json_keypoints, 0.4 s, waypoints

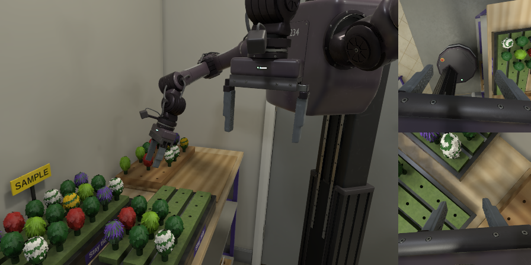R 471 -232 179, 37 9 -92, 24 -97 0, 62. L 332 259 417, 0 0 -100, 72 -70 0, 110. Base. Camera 566 690 546, -26 -93 -28, -96 26 2
{"right": {"points": [426.8, -242.7, 289.6, 461.7, -192.2, 178.6, 481.1, -272.2, 178.8]}, "left": {"points": [331.7, 258.8, 536.8, 378.5, 213.5, 416.9, 285.1, 303.9, 416.8]}, "base": [0.0, 0.0, 0.000]}

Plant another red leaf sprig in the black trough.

{"right": {"points": [423.2, -392.8, 278.6, 458.4, -342.4, 167.6, 477.7, -422.4, 167.9]}, "left": {"points": [331.8, 258.1, 536.9, 378.5, 213.1, 416.9, 285.1, 303.5, 416.9]}, "base": [-0.1, 0.0, 0.000]}
